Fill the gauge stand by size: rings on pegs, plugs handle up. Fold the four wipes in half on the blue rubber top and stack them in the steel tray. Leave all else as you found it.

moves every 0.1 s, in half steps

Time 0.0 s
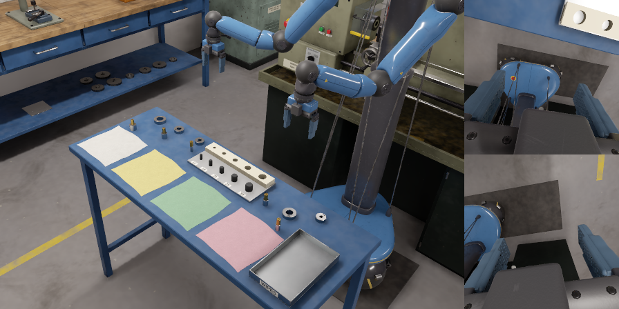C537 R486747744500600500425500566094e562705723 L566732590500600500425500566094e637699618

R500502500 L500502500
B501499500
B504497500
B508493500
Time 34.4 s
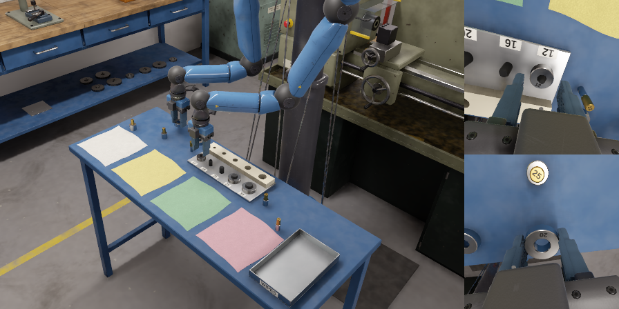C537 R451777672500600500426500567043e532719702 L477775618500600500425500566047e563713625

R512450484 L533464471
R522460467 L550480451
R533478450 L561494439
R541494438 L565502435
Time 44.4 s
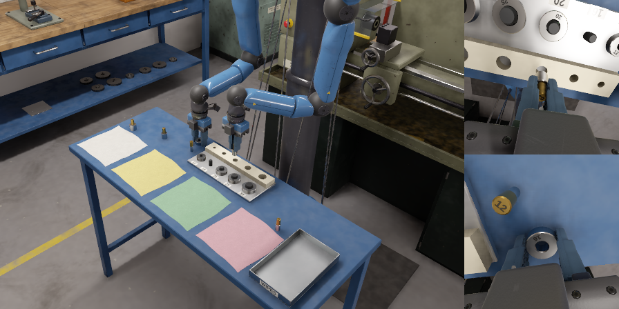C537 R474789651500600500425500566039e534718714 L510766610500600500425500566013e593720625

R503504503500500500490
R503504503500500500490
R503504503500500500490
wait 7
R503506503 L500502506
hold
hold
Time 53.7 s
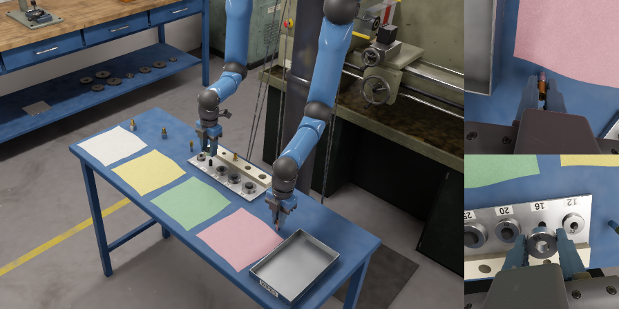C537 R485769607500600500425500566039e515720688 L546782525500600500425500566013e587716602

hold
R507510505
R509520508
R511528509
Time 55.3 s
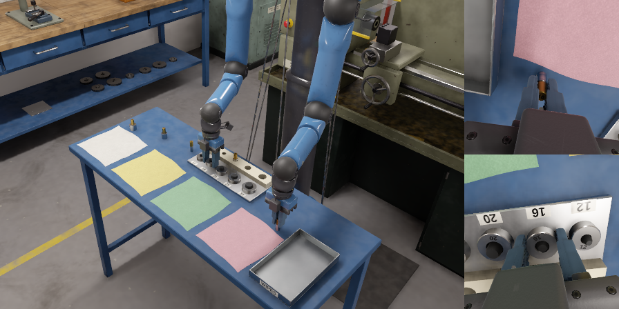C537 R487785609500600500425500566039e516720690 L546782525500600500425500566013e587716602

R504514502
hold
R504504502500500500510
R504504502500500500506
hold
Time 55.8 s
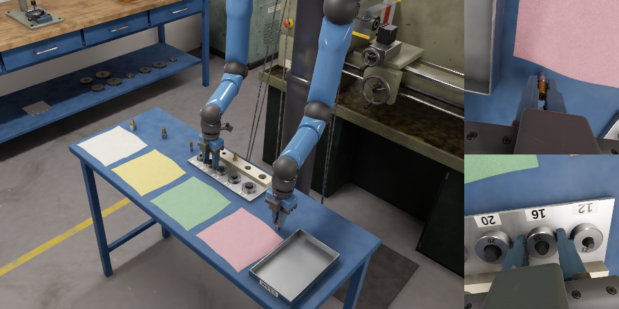C537 R487786609500600500425500566039e516720690 L546782525500600500425500566013e587716602

hold
hold
hold
hold
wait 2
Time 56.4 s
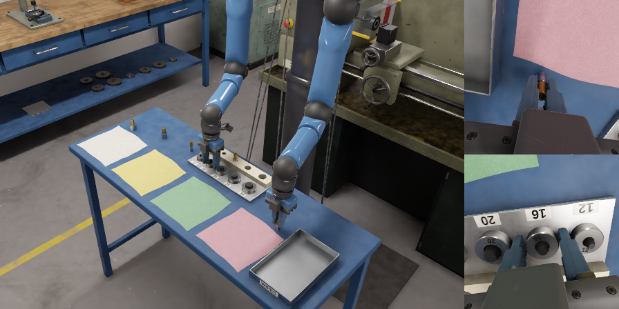C537 R487786609500600500425500566045e516720690 L546782525500600500425500566013e587716602

R503492503 L502490499
R503482503 L501480502500500500500
R504466502 L500460500
R503452503 L500444500
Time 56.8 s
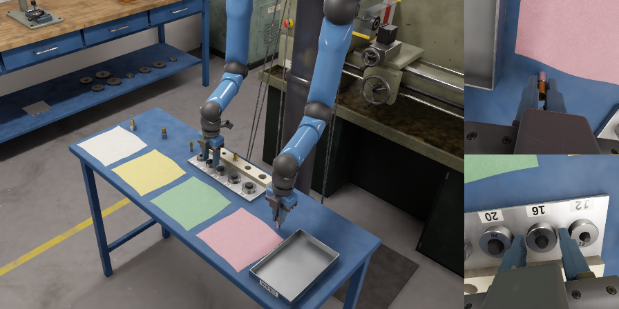C537 R487781609500600500425500566045e516720691 L546778525500600500425500566013e587716602

R500444506 L500436503
R492444512 L498436510
R473458526 L488448532
R453476541 L478466554
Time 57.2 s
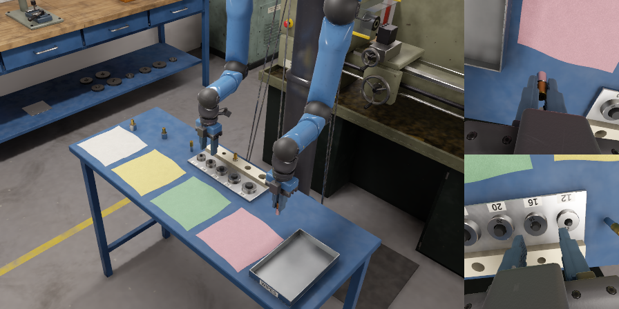C537 R483769612500600500425500566045e516720692 L544764528500600500425500566013e587717604

R440492553 L471486570
R432500559 L465500578
R428502560 L463504583
R428504560 L466504583
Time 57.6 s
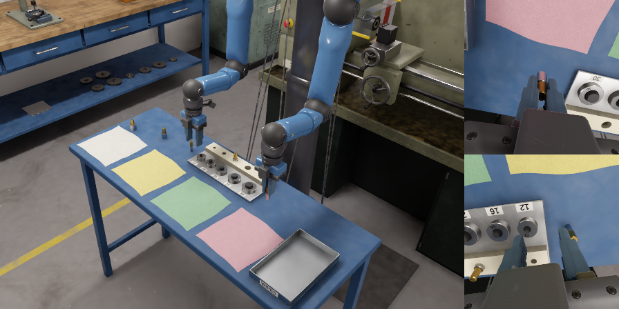C537 R468767623500600500425500566045e517720695 L536762544500600500425500566013e589719612

R428504560 L466506583
R428504560 L465506581
R428504560 L465506581
R428504560 L463506583
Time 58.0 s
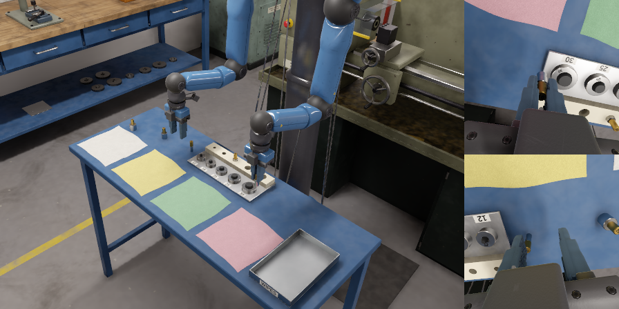C537 R452768636500600500425500566045e515720695 L528763562500600500425500566013e592720620

R426502562 L463506583
R426502562 L464504584
R426502562 L463504583
R426502562 L463506583
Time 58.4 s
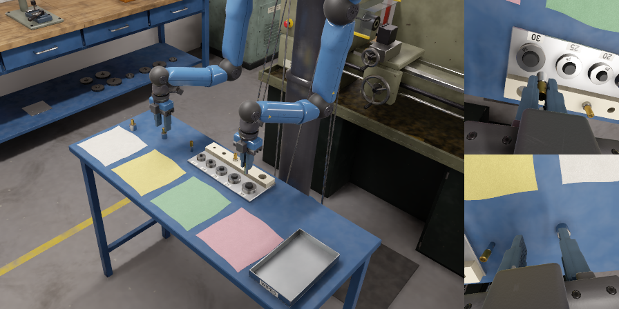C537 R435768649500600500425500566045e509720693 L519763580500600500425500566013e593720623

R426502562 L464506584
R428502560 L464504584
R428502560 L463504583
R428502560 L463504583
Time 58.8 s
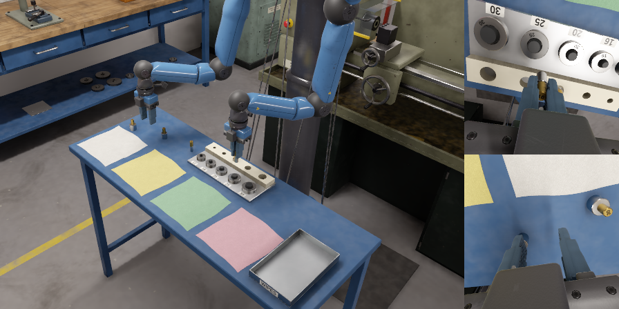C537 R418768661500600500425500566045e499718691 L510764598500600500425500566013e591720624

R431502558 L464504584
R438504554 L463504583
R453510544 L467504574
R467518532 L473502563
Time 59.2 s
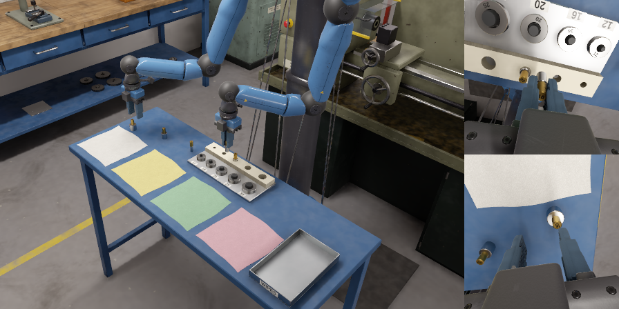C537 R404769672500600500425500566045e487715692 L502764615500600500425500566013e586719625

R480524520 L483502547
R491526514 L491502529
R497528508 L499502514
R500528506
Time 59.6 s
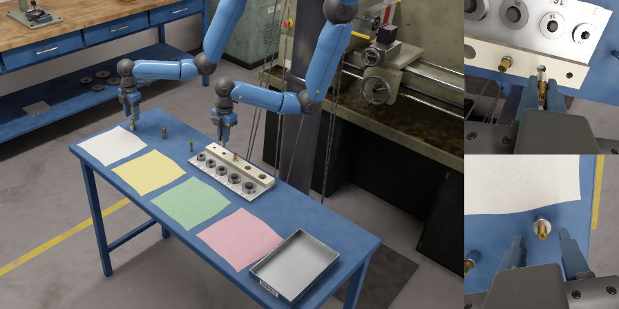C537 R400775675500600500425500566045e484714693 L499765621500600500425500566013e583719626

R503530503
R503530503
R503526503 L501502504
R503518503
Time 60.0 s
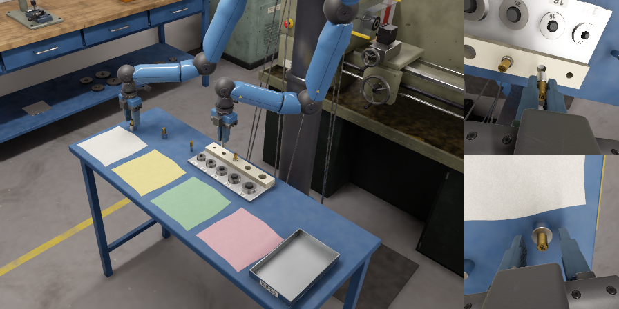C537 R400781675500600500425500566045e484713692 L499765621500600500425500566013e583719626

R504510505
hold
hold
R503500503500500500460
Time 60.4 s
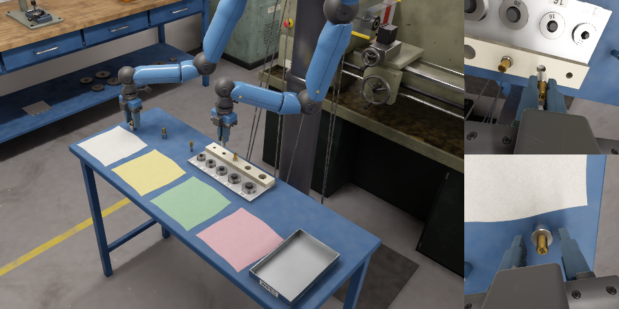C537 R400782675500600500425500566045e484713693 L499765621500600500425500566013e583719626

R503500503500500500460
R503500503500500500460
R503500503498500501464
hold
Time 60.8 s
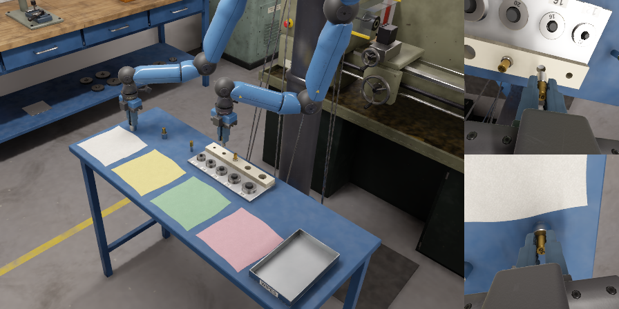C537 R400782675499600500425499566013e484713693 L499765621500600500425500566013e583719626

R503502503
hold
hold
L502510506
L504520507
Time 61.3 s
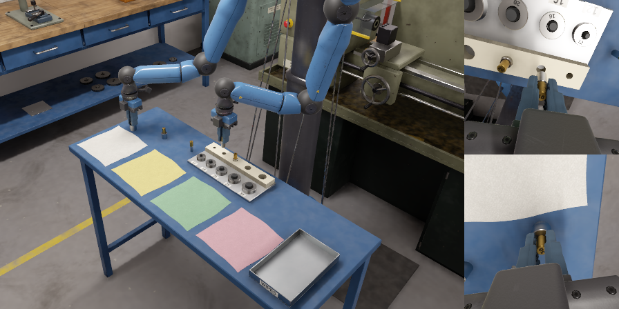C537 R400782675499600500425500566013e484713693 L499766621500600500425500566013e583719626

L507526508
L508528509
L505526509
L504520507
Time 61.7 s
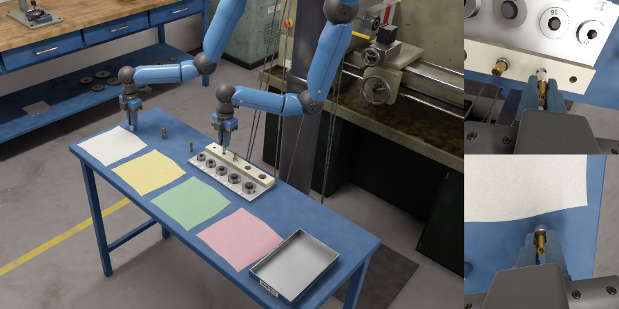C537 R400782675499600500425499566013e484713693 L500771622500600500425500566013e585719626

L504516505
L501514504
L501514504
L501514504
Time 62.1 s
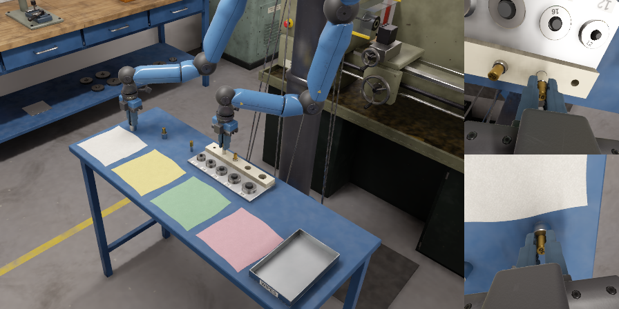C537 R400782675499600500425499566013e484713693 L500774622500600500425500566013e585719626

L503514503
L503514503
L503518503
L501518504
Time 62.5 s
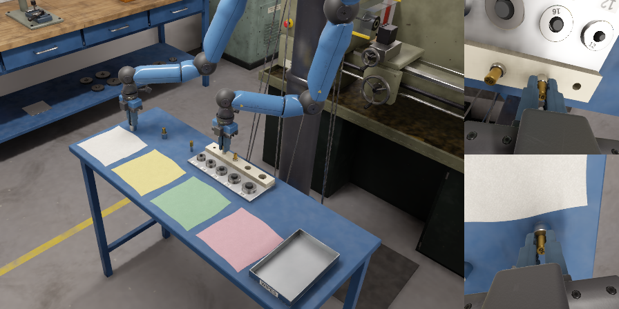C537 R400782675499600500425499566013e484713693 L500777622500600500425500566013e585719626

L501518504
L503516503
hold
L503508503500500500523
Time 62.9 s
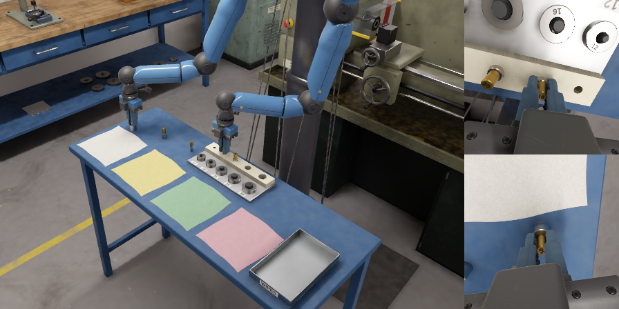C537 R400782675499600500425499566013e484713693 L500779622500600500425500566013e585719626

L501506504
hold
hold
hold
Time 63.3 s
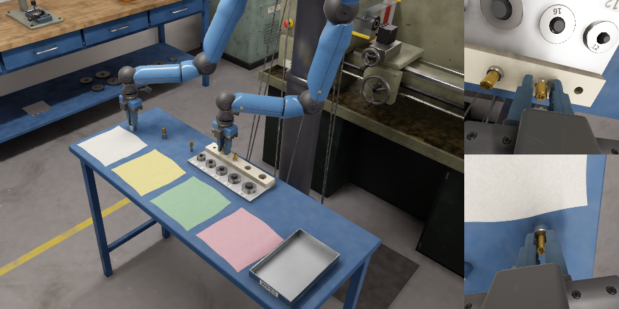C537 R400782675499600500425499566013e484714693 L500779622500600500425500566033e585719626

hold
hold
hold
L503492503
L503482503
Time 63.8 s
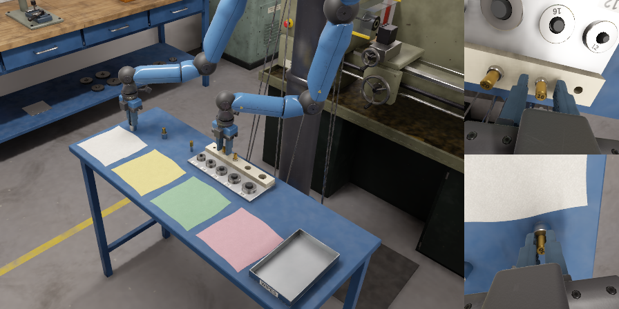C537 R400782675499600500425499566013e484713693 L500778622500600500425500566036e585719626

L497468505
L489458509499502498500
L468462518
L444474527
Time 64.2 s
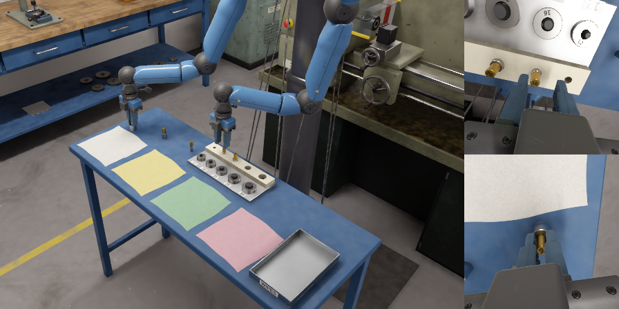C537 R400782675499600500425499566013e484714693 L496770624500600500425500567036e581718627

L428488533
L421498537
L419500538
L425502536
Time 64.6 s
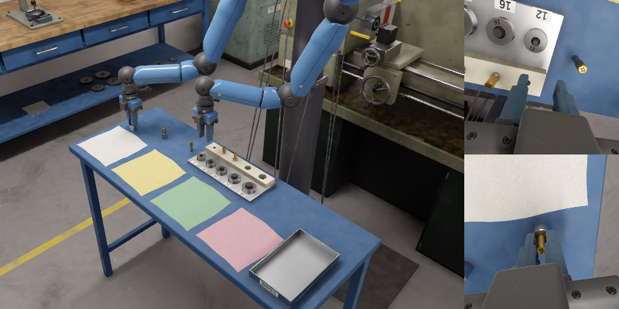C537 R400782675500600500425500566013e484713693 L479769631501600500425501566036e563713629

L443508529
L459516523
L473522515
L487524509
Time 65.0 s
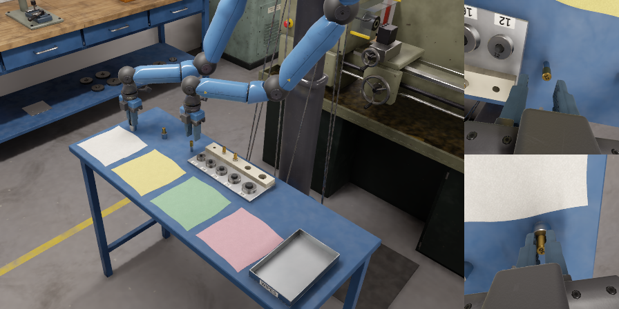C537 R400782675500600500425500566013e484713693 L468772635501600500425501566036e552707632

L495526507
L498528507
L501528504
L505528503
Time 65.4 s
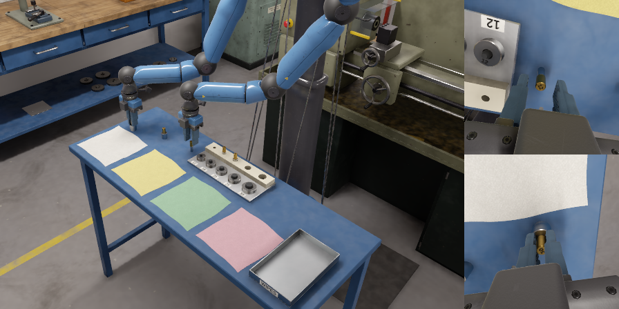C537 R400782675500600500425500566013e484713693 L466778636500600500425501566036e550705632

L505524503
L504518502
L504508502
hold
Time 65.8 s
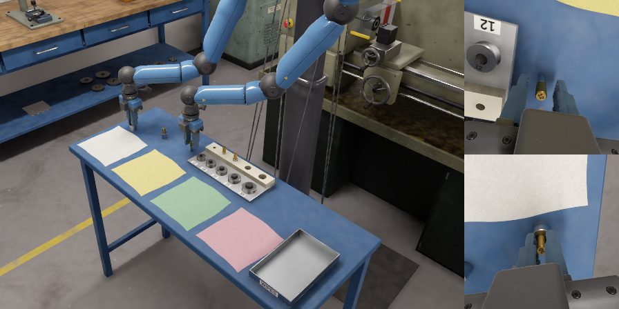C537 R400782675500600500425500566013e484713693 L466782636500600500425500566036e549705632

hold
L505500503500500500464
hold
hold
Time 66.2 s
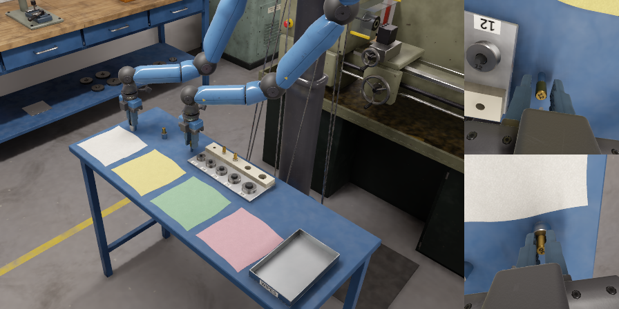C537 R400782675500600500425500566013e484713693 L467782636500600500425500566021e549705632

hold
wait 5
L504500502
L503500500
hold
